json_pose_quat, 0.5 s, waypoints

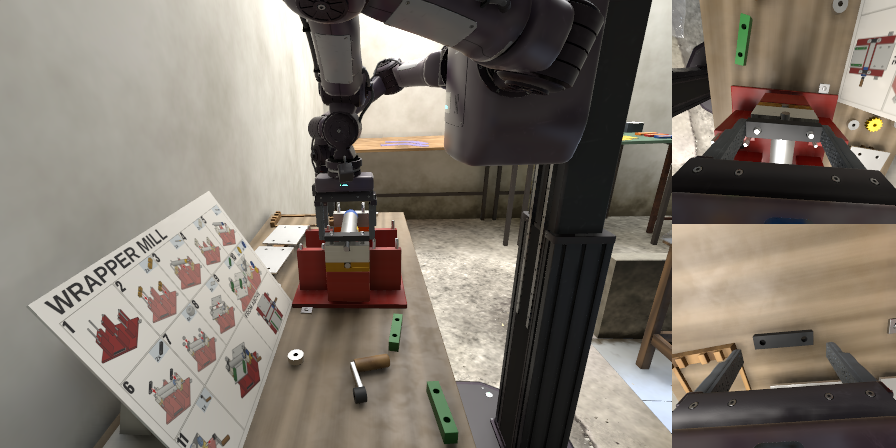R 434 -347 59, 0 0 -100, 8 100 0, 105. L 350 68 169, -1 0 -100, 100 0 -1, 91. Base. Camera 306 763 440, 9 -94 -34, -100 -8 -4
{"right": {"position": [0.434, -0.347, 0.059], "rotation": [0.002, -0.042, -0.999, -0.002], "gripper": 0.105}, "left": {"position": [0.350, 0.068, 0.169], "rotation": [0.001, -0.706, -0.708, 0.003], "gripper": 0.091}, "base": [0.000, 0.000, 0.000]}

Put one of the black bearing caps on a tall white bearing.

{"left": {"position": [0.349, 0.069, 0.159], "rotation": [0.000, -0.706, -0.708, 0.000], "gripper": 0.105}}
